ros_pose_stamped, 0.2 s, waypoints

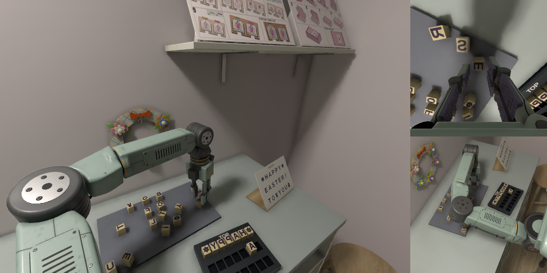R 668 -291 67, 0 0 -100, -90 -44 0, 31. Base. Camera 235 -48 532, 78 -48 -41, -52 -85 0
pose: {position: {x: 0.6678, y: -0.2913, z: 0.0666}, orientation: {x: -0.849, y: 0.528, z: -0.001, w: 0.000}}
gripper: {position: 0.0305}
base: {forward: 0.0000, left: 0.0000, turn_left: 0.000}

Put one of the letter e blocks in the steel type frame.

pose: {position: {x: 0.6669, y: -0.2906, z: 0.0518}, orientation: {x: -0.846, y: 0.534, z: 0.000, w: 0.000}}
